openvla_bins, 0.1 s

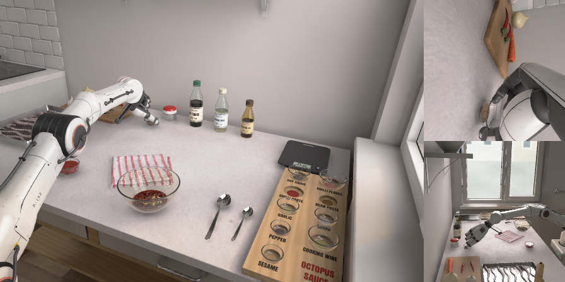R -275 -100 1408, 49 44 75, -67 -36 65, 36, tips 21 27 177, 21 106 178, 9 62 105, -14 57 94, -30 55 85. Base. Camera 568, 5 -90 -44

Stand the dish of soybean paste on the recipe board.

128 128 128 128 128 128 39 128 130 128 128 126 128 128 128 128 128 127 127 128 128 128 128 128 128
